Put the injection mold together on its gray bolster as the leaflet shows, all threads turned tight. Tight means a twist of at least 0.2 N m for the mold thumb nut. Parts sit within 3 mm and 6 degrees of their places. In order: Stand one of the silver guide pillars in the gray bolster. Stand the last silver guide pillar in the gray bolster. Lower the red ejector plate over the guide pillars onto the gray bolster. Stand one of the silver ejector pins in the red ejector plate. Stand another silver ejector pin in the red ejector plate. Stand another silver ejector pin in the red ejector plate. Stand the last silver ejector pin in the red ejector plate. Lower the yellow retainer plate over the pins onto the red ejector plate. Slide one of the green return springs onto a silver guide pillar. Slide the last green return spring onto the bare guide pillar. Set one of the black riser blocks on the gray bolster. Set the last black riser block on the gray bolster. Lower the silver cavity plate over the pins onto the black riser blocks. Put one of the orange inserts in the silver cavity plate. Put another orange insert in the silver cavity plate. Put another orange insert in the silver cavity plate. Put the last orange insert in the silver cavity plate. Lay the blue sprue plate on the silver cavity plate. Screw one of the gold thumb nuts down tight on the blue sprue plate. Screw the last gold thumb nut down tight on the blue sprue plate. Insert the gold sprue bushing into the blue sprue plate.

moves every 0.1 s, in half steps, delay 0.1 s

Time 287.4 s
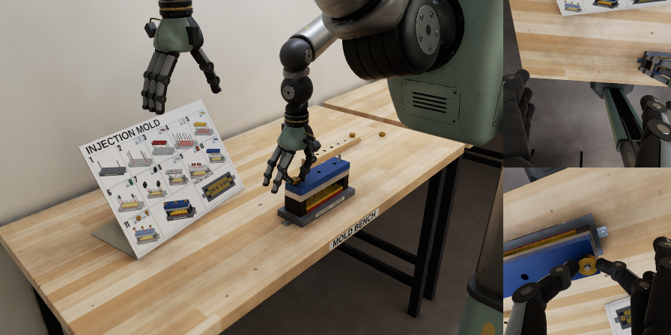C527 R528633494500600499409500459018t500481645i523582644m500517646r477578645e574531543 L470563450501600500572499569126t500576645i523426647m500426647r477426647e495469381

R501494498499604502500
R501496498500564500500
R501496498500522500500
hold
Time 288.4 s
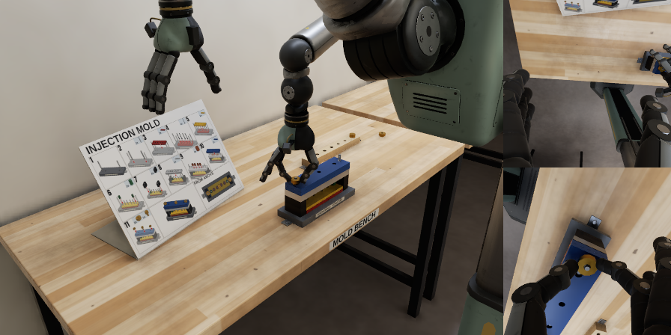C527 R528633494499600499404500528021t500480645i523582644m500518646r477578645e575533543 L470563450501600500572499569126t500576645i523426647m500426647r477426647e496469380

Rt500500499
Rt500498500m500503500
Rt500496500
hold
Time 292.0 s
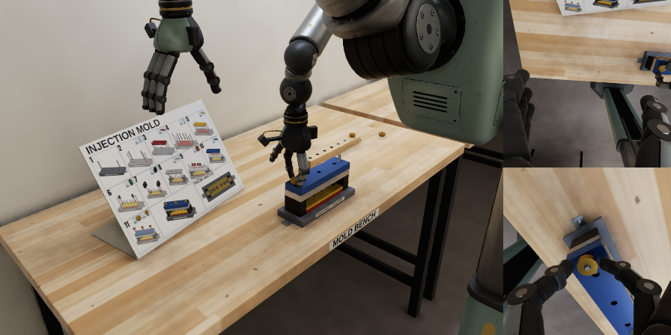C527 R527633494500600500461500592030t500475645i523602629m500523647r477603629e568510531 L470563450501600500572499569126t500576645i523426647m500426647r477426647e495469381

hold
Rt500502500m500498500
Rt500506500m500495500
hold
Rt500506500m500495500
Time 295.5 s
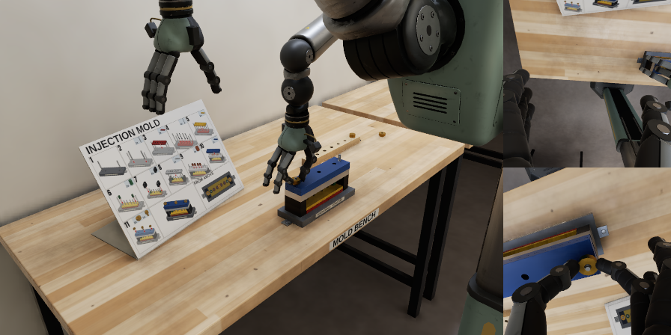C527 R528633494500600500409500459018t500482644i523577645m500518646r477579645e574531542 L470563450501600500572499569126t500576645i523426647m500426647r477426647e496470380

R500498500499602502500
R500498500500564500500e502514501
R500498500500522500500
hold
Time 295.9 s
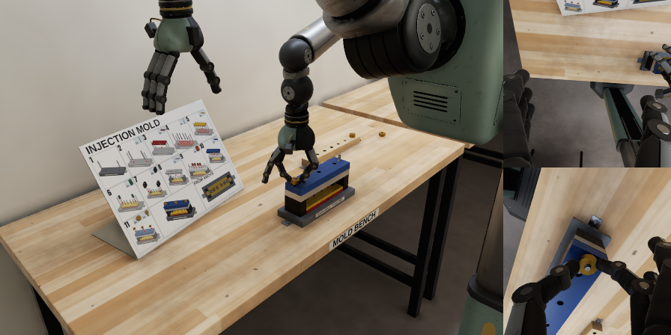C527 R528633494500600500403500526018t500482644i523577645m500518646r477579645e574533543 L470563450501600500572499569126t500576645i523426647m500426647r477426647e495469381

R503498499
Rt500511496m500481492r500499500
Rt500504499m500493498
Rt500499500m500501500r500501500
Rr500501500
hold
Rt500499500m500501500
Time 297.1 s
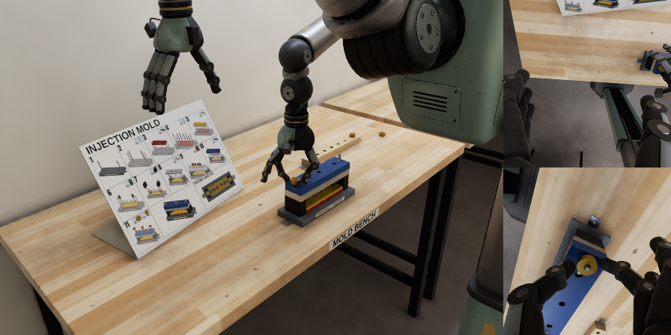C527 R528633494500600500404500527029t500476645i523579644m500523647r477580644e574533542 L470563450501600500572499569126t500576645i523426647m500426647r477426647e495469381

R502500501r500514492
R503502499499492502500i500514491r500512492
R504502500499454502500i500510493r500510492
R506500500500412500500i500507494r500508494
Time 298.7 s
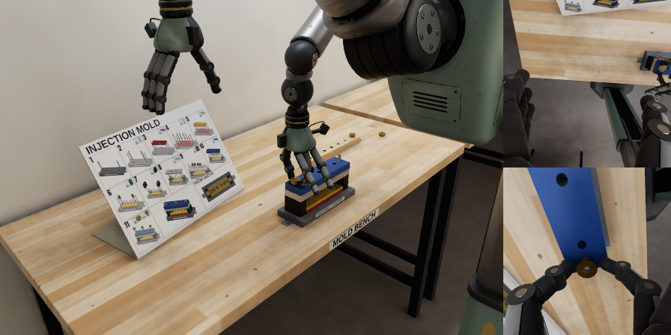C527 R528633495500600500564500423030t500476645i523603629m500523647r477602629e570513535 L470563450501600500572499569126t500576645i523426647m500426647r477426647e495469381

R502498501500392500500e496496494
R502498501500392500500e498504499
R500498500500390500500e498506499
R500498500500390500500e497502497
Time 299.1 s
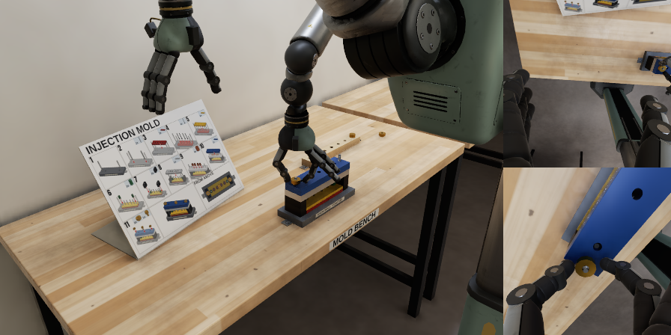C527 R528633495501600500600499495030t500476645i523603629m500523647r477602629e569510532 L470563450501600500572499569126t500576645i523426647m500426647r477426647e495469381

R500498500500390500500e498504499
R500500500500390500500e499498497
R501500498500390500500e497504497
R501498496500390500500e500508504
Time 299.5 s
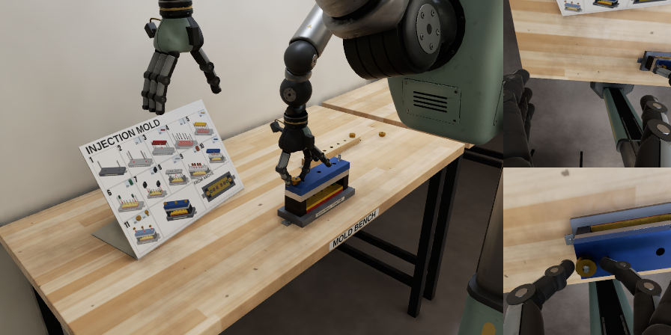C527 R527633495500600501571499571030t500476645i523603629m500523647r477602629e569510532 L470563450501600500572499569126t500576645i523426647m500426647r477426647e495469381

R503498497498390499500e498506499
R503498499498392499500e499500497
R503498499500390500500e500502500
R503498497500398500500e500500500
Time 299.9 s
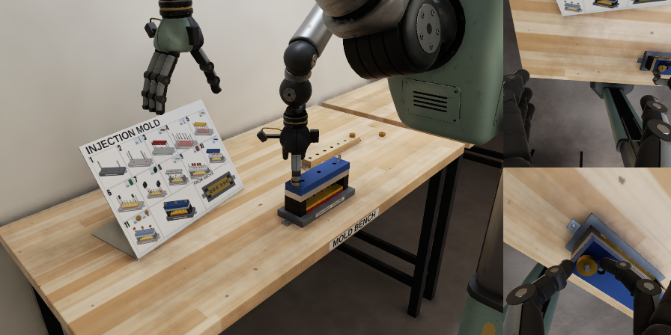C527 R527633495500600500495500600030t500476645i523603629m500523647r477602629e568511532 L470563450501600500572499569126t500576645i523426647m500426647r477426647e495469381

R503498497500438500500
R504498500500478500500
hold
Rt500501500m500497500
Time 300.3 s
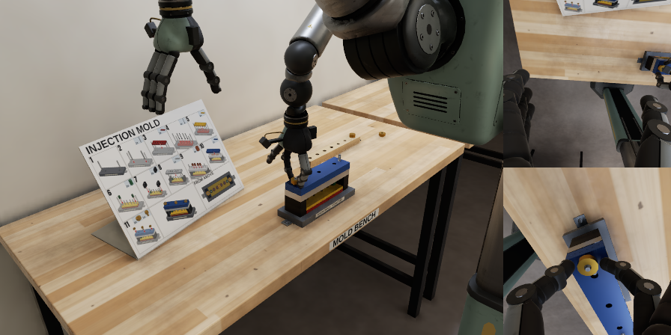C527 R527633494500600501457499590030t500476645i523603629m500523647r477602629e568510531 L470563450501600500572499569126t500576645i523426647m500426647r477426647e495469381

Rt500505500m500494500
hold
Rt500505500m500494500
Rt500505500m500499499
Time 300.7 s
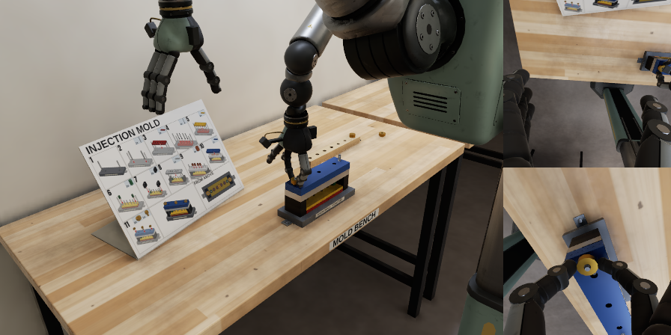C527 R527633494500600501457499590022t500479645i523603629m500519647r477602629e568510531 L470563450501600500572499569126t500576645i523426647m500426647r477426647e495469381

Rt500505498i500498502m500490496r500499501
Rt500510496i500495505m500481492r500496503
R502500501t500515493i500494505m500474488r500494505
R502498501499508502500t500514494i500494505m500475489r500494505
R502498501499548502500t500515494i500494505r500494505
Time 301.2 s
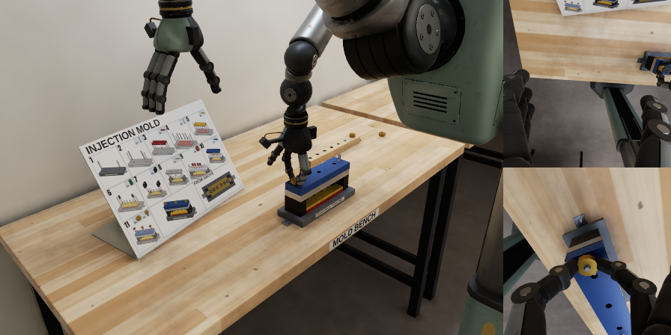C527 R527633495500600500458500591019t500481644i523598633m500517646r477598633e568510531 L470563450501600500572499569126t500576645i523426647m500426647r477426647e495469381

R502498501500588500500i500494505r500494505
R502498501500606500500i500493505r500493505
R501498503502610501500
R503496503502610501500
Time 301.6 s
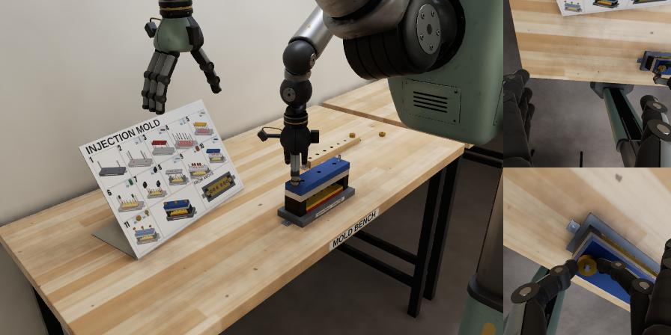C527 R527634495500600500522500598018t500481644i523591639m500517646r477590639e570516535 L470563450501600500572499569126t500576645i523426647m500426647r477426647e495469381

R503496503500608500500i500497502
R503498503500610500500
R503496503502610501500
R506496502502608501500
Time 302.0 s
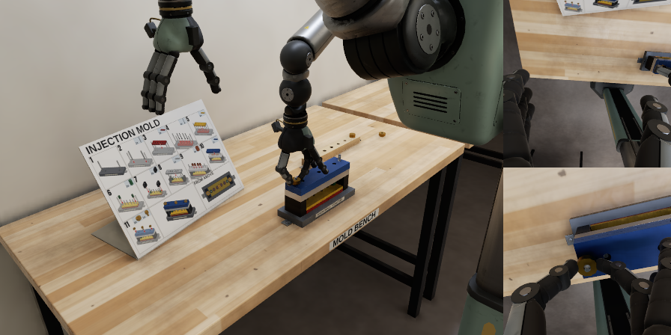C527 R528634495501600500587499550018t500481644i523587641m500517646r477586642e572524539 L470563450501600500572499569126t500576645i523426647m500426647r477426647e495469381

R506496502499610502500
R506496502499610502500e508522512
R506496502500608500500
R506496500501610498500e500506500
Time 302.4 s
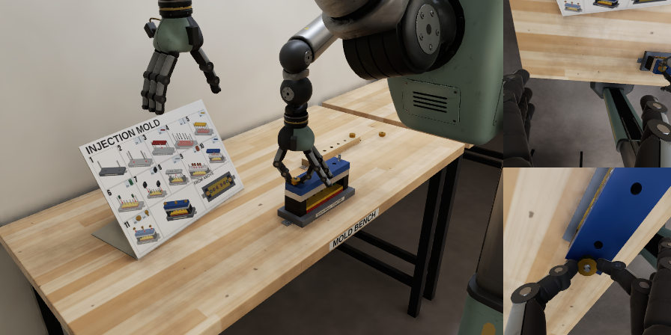C527 R528634495500600500595499469018t500481644i523587641m500517646r477586642e574530542 L470563450501600500572499569126t500576645i523426647m500426647r477426647e495469381

R506496500500610500500
R507496499502610501500e496498499
R507496499500610500500e496498499
R507496499500610500500e494490498
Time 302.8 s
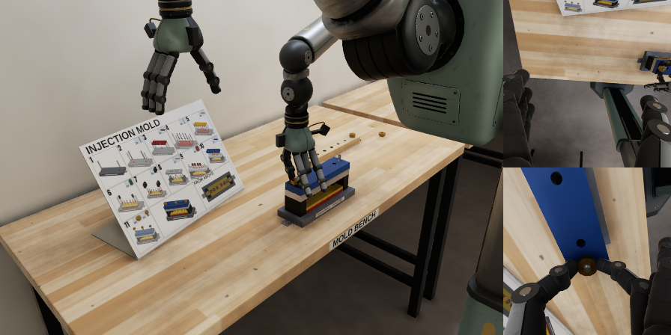C527 R528634495500600500540500409018t500481644i523587641m500517646r477586642e575532543 L470563450501600500572499569126t500576645i523426647m500426647r477426647e495469380

R505496498500608500500
R505496498500608500500e496500499
R505496498500610500500e497496497
R506496496500610500500e495496496
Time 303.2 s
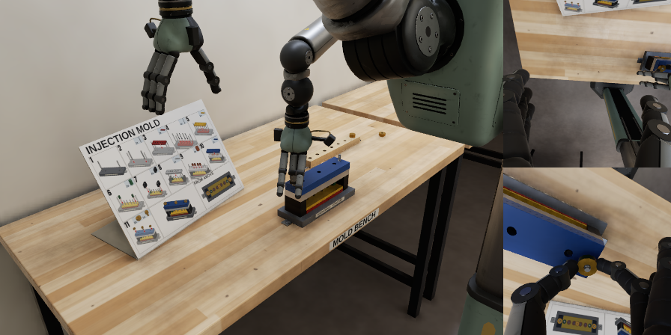C527 R528634495500600499460499409018t500481644i523587641m500517646r477586642e575532543 L470563450501600500572499569126t500576645i523426647m500426647r477426647e495469380

R504496495500608500500e497498497
R503494497500610500500e497504497
R501496496500610500500e499500497
R501496496499610502500e500508500
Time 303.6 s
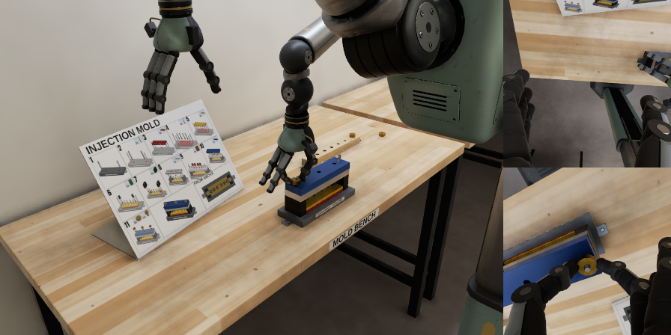C527 R528634495500600500405500469019t500481644i523587641m500517646r477586642e574532543 L470562450501600500572499569126t500576645i523426647m500426647r477426647e495469381

R501494496499602502500
R501496496500564500500
hold
hold
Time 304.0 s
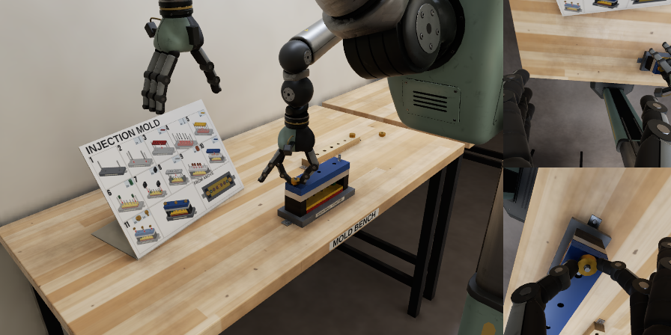C527 R528634494500600500404500527018t500481644i523587641m500517646r477586642e575535543 L470563450501600500572499569126t500576645i523426647m500426647r477426647e495469380

hold
Rt500508498m500487496r500501499
Rt500499500m500499500r500501500
Rm500501500
hold
Rt500500499m500500499
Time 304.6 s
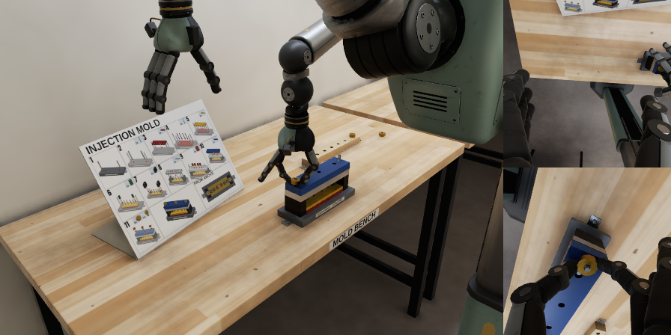C527 R528633494500600500404499527022t500479645i523587641m500519647r477585642e575535543 L470563450501600500572499569126t500576645i523426647m500426647r477426647e495469380

Rt500499500i500501499m500501500
Rt500496500m500504500r500499501
hold
R504498501i500503498r500502499
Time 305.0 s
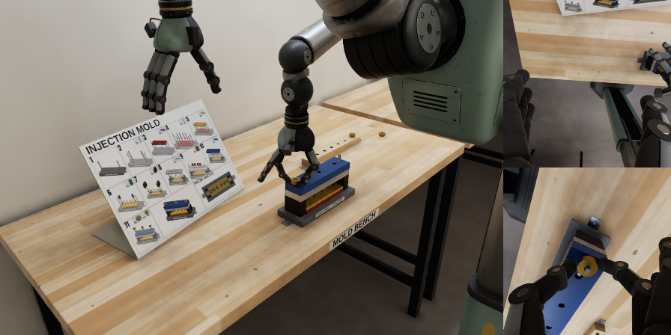C527 R528633494500600500404499527026t500477645i523587641m500521647r477586642e575535543 L470563450501600500572499569126t500576645i523426647m500426647r477426647e495469381

R504498501500502500500t500499500i500509494r500508494
Ri500511492r500513491
R502498501498500499500i500509493r500510492
R504498501498476499500i500505496e498488499
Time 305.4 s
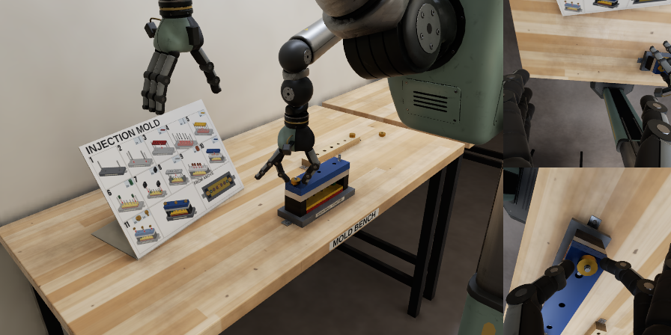C527 R528633494500600500404500528030t500475645i523596635m500523647r477592638e575535543 L470563450501600500572499569126t500576645i523426647m500426647r477426647e495469381

R504498500500434500500i500507494r500504497
R506498500500404500500r500504497
R506498500500394500500i500503497e491470494
R506498500500392500500i500501499r500504496
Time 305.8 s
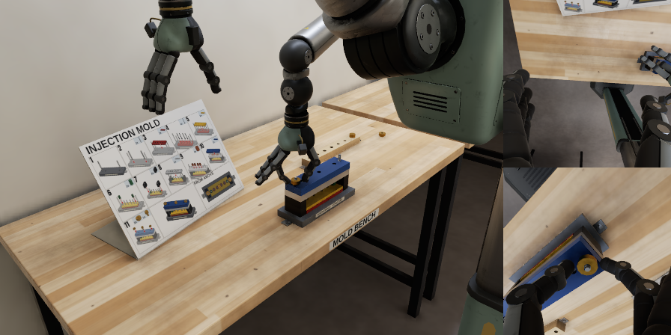C527 R528633494500600500403500475030t500475645i523602630m500523647r477596635e574531542 L470563450501600500572499569126t500576645i523426647m500426647r477426647e495469381

R506498500500394500500r500504496
R506500502500394500500e492466488
R504500501500396500500r500502498
R504498501500394500500r500503498
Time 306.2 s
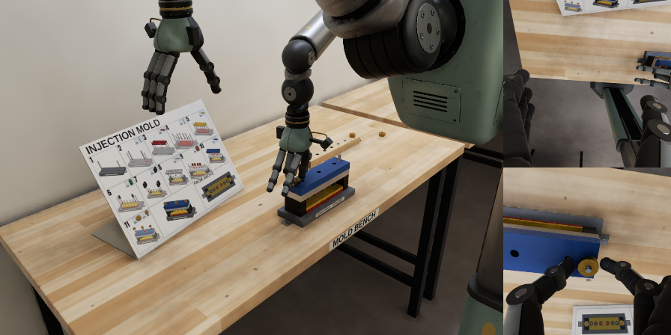C527 R528633495500600500451500413030t500475645i523603629m500523647r477597634e573524540 L470563450501600500572499569126t500576645i523426647m500426647r477426647e495469381

R504498501498394499500
R503498503498396499500e493466484
R503498503500394500500r500504497
R501498503500394500500r500504496
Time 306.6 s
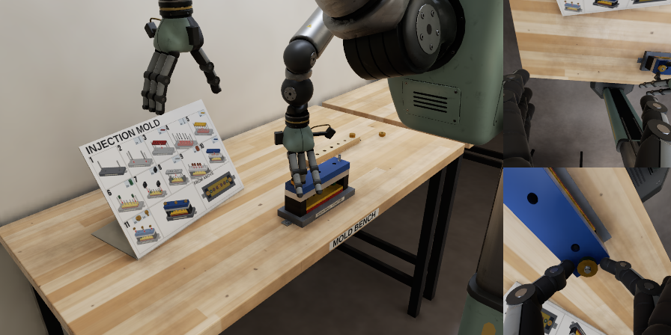C527 R529633495501600500529500404030t500475645i523603629m500523647r477598634e571517537 L470563450501600500572499569126t500576645i523426647m500426647r477426647e495469381

R501498503500394500500r500504496e490468477
R502500501500394500500
R502498501500394500500e496490490
R500498500500394500500r500501499e502504505
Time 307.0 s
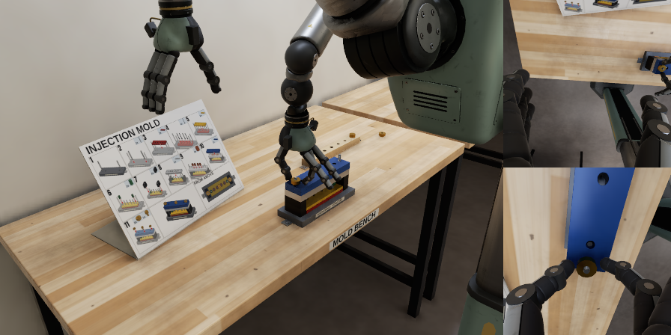C527 R528633495501600501589500455030t500475645i523603629m500523647r477602630e569510532 L470563450501600500572499569126t500576645i523426647m500426647r477426647e495469381

R500498500498394499500e501502503
R500500500498396499500e498504499
R500498500500394500500e498504499
R501498498499396502500e500500500
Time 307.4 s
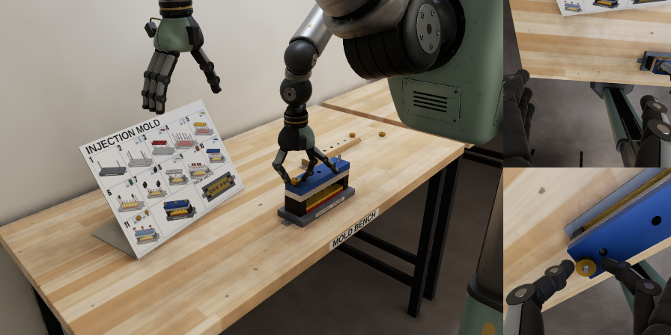C527 R528633495501600500594499533030t500475645i523603629m500523647r477602629e569510532 L470563450501600500572499569126t500576645i523426647m500426647r477426647e495469381

R501498498499394502500e501502503
R503498499500394500500e497502497
R503498499500394500500e497502497
R503500499500394500500e498498495
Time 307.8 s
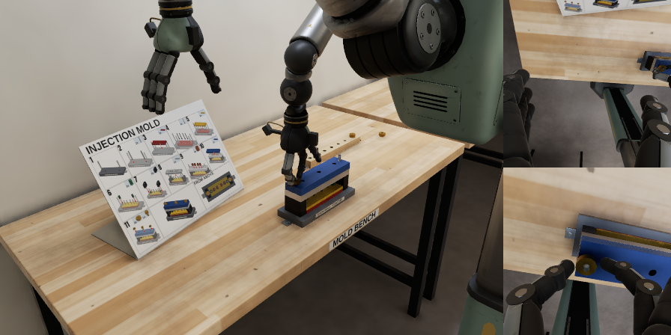C527 R527633495500600500541500591030t500475645i523603629m500523647r477602629e569510532 L470563450501600500572499569126t500576645i523426647m500426647r477426647e495469381

R503500497500396500500e499500497
R503498497500418500500
R503498499500460500500
R503498499
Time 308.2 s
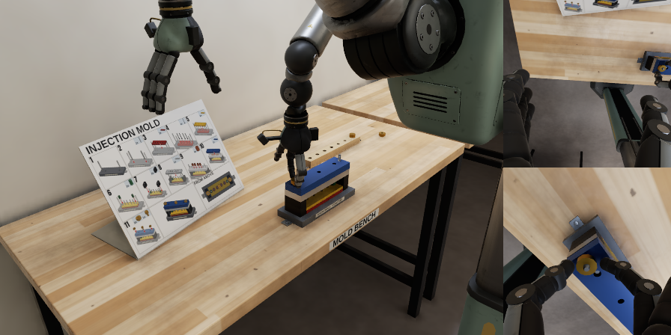C527 R527633495500600500476500597030t500475645i523603629m500523647r477602629e568509531 L470563450501600500572499569126t500576645i523426647m500426647r477426647e495469381

hold
Rt500503500m500496500
Rt500505500m500494500
hold
Rt500505500m500494500
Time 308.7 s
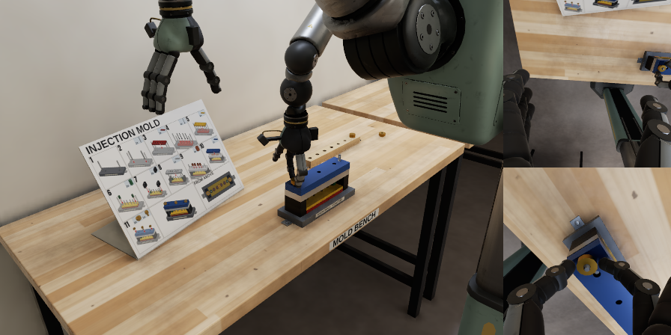C527 R527633495500600500476500597025t500477645i523603629m500520647r477602629e568509531 L470563450501600500572499569126t500576645i523426647m500426647r477426647e495469381

Rt500503499m500494498
Rt500509497i500496503m500485494r500497503
Rt500514494i500494505m500477489r500494505
Rt500515494i500494505m500476489r500494505
R504498500500522500500t500516494i500494505m500476489r500494505
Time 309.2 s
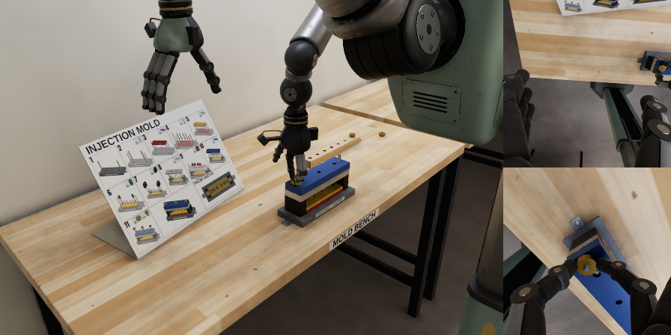C527 R527633495500600500476499597020t500480645i523599632m500517646r477600631e568509531 L470563450501600500572499569126t500576645i523426647m500426647r477426647e495469381

R504498501500562500500i500494505r500494505
R504498501499590502500i500493505r500493505
R506496502499600502500i500493504r500493504
R506496502500600500500r500493504
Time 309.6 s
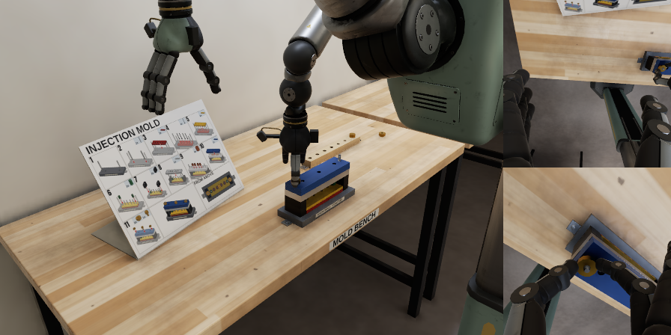C527 R527633495500600500516500599019t500480644i523592638m500517646r477593637e569513534 L470563450501600500572499569126t500576645i523426647m500426647r477426647e495469381

R506498502500600500500i500495503r500493504
R506496502500600500500i500493504r500493504
R506496502500600500500i500493504m500477490r500493504
R504498500500600500500
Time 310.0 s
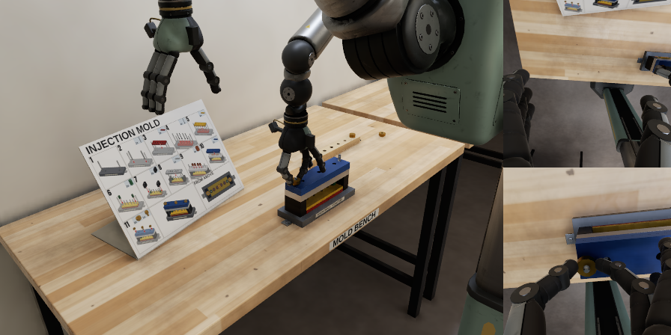C527 R527633495500600500580500560019t500480645i523585642m500517646r477584642e572520539 L470563450501600500572499569126t500576645i523426647m500426647r477426647e495469380

R504496500502600501500
R504496500502598501500
R504496500500598500500
R504496500500600500500
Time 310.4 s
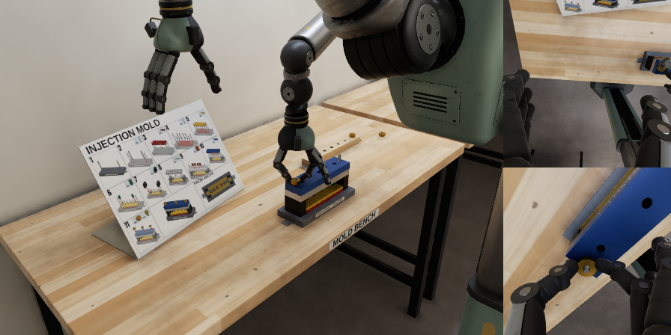C527 R528633496500600501599500489018t500481645i523580644m500517646r477579645e573527541 L470563450501600500572499569126t500576645i523426647m500426647r477426647e495469380

R505496498500600500500e505512504
R503496497499600502500e498494499
R503496497500600500500
R503496497500600500500e496498499
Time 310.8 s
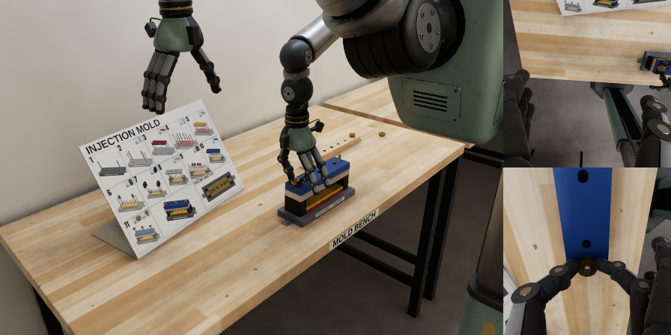C527 R529633495501600500564500423018t500481644i523580644m500517646r477579645e574530542 L470563450501600500572499569126t500576645i523426647m500426647r477426647e495469381

R503498499500602500500
R503496499500578500500
R502496501500538500500
Rt500512495i500498500m500479491r500499500
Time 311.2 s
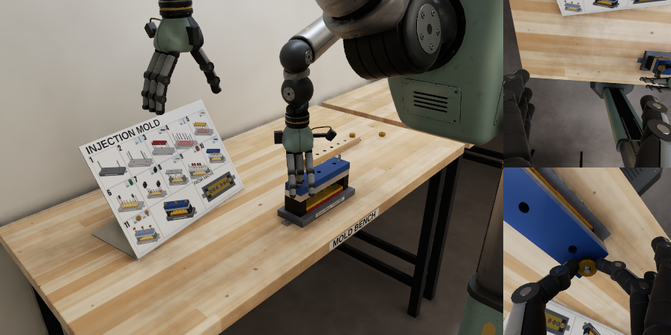C527 R529633495501600500500500400018t500481644i523580644m500517647r477579645e575532543 L470563450501600500572499569126t500576645i523426647m500426647r477426647e495469380

Rt500510496m500482493
Rt500512495i500498501m500479491r500499500
R502496501502516501500t500519492i500501500m500469485e497492497
R503496499502550501500t500522490i500500501m500465481e494482493
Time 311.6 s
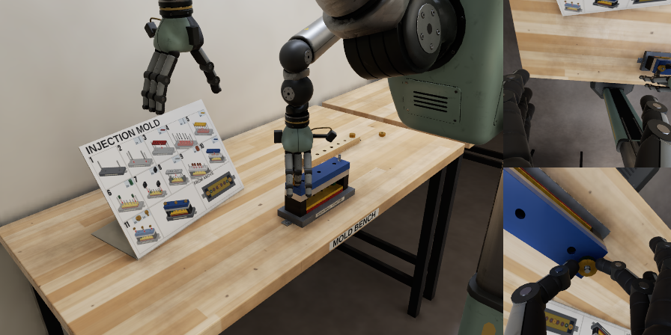C527 R529633495501600500494500400018t500481644i523578645m500517647r477578645e575533543 L470563450501600500572499569126t500576645i523426647m500426647r477426647e495469381

R501496498499572502500i500499500m500464480
R500498500499578502500t500522489e497498501
R500506504500560500500t500516493m500471484e495488496
R502506505500530500500t500517492i500501500m500470483
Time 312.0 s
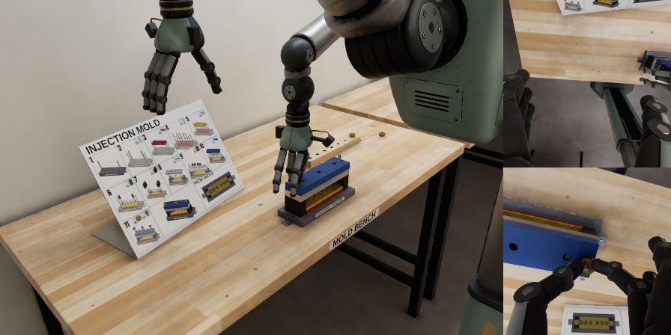C527 R529632494500600499447500415009t500486642i523577645m500513645r477578645e574531542 L470563449501600500572499569126t500576645i523426647m500426647r477426647e495469381

hold
hold
hold
hold
hold
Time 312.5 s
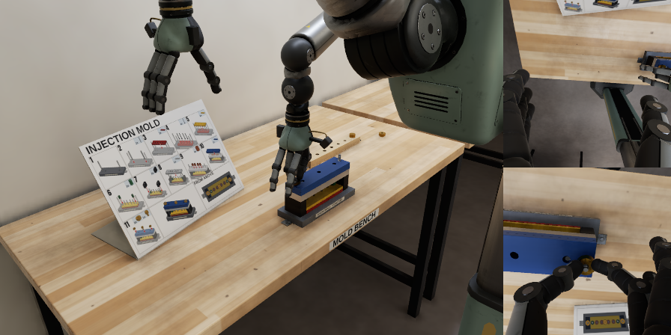C527 R528632494500600499440499420008t500486643i523579645m500513645r477578645e574529542 L470563450501600500572499569126t500576645i523426647m500426647r477426647e495469381

Rt500515493i500502499m500472485r500502499
Rt500505498i500511494m500486494r500512494
Rt500493502i500515491m500504500r500517490
Rt500489502i500519487m500510501r500520487
Rt500487503i500515489m500512502r500513491
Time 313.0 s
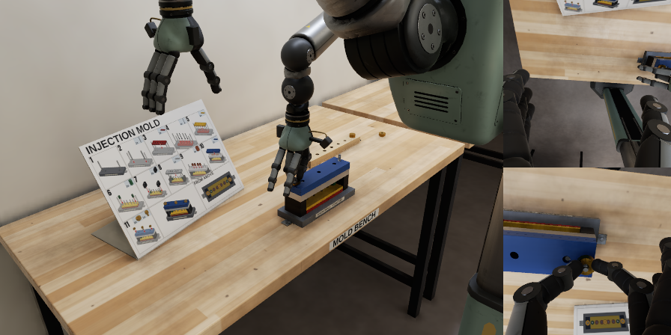C527 R528632494500600499440499420010t500486642i523590639m500513645r477591638e574529542 L470563450501600500572499569126t500576645i523426647m500426647r477426647e495469381

Rt500486503i500510492m500512502r500509493
Rt500490502m500505501
Rt500498501m500501500
Rt500502500m500498500
